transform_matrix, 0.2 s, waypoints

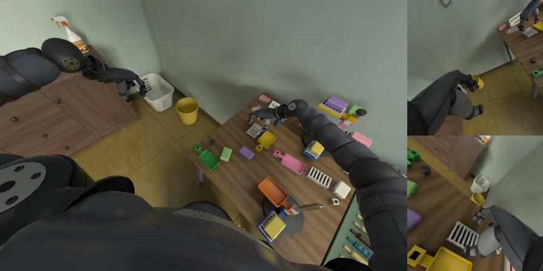R 638 -118 867, 0 0 -100, 45 89 0, 65, tips 15 7 124, 24 87 125, 6 87 125, -10 40 66, -21 39 59. L 429 401 1099, 0 0 -100, -97 26 0, 39, tips 15 -20 124, 24 -74 126, 6 -73 125, -10 -40 66, -21 -39 59. Base. Head 18 57. Camera 117 22 1466, 51 17 -84, 31 -95 0
right matrix: -0.894 0.448 -0.004 0.638 0.448 0.894 0.000 -0.118 0.004 -0.001 -1.000 0.867; gripper: 0.065; thumb: 0.015 0.007 0.124; index: 0.024 0.087 0.125; middle: 0.006 0.087 0.125; ring: -0.010 0.040 0.066; little: -0.021 0.039 0.059
left matrix: -0.258 -0.966 -0.004 0.429 -0.966 0.258 0.000 0.401 0.001 0.004 -1.000 1.099; gripper: 0.039; thumb: 0.015 -0.020 0.124; index: 0.024 -0.074 0.126; middle: 0.006 -0.073 0.125; ring: -0.010 -0.040 0.066; little: -0.021 -0.039 0.059
base: 0.000 0.000 0.000
head: 0.314 1.001

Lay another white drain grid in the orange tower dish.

right matrix: -0.893 0.450 -0.012 0.638 0.450 0.893 0.003 -0.120 0.012 -0.003 -1.000 0.866; thumb: 0.015 0.006 0.124; little: -0.021 0.039 0.060
left matrix: -0.258 -0.966 -0.004 0.429 -0.966 0.258 -0.003 0.399 0.004 0.004 -1.000 1.099; gripper: 0.038; index: 0.024 -0.073 0.126; little: -0.022 -0.039 0.059
head: 0.313 0.997
